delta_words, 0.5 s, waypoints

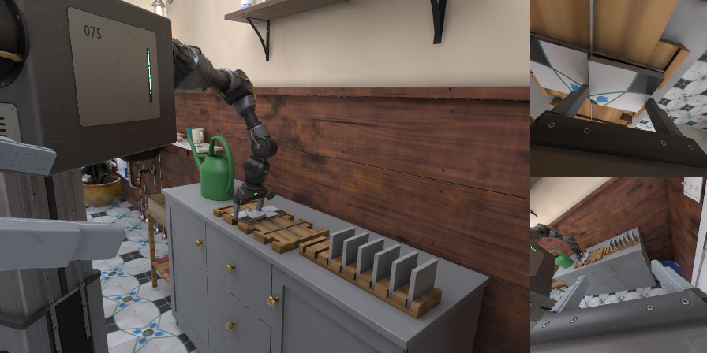R -138 70 221, 57 34 75, 71 26 -66, 110. L -61 454 1247, -17 93 33, -79 7 -61, 99. Base. Camera 505, 0 24 97, 100 -2 0

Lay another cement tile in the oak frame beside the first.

R right 0 L right 2 down 6 tipaway 2 tipleft 2 close 10 B500500500
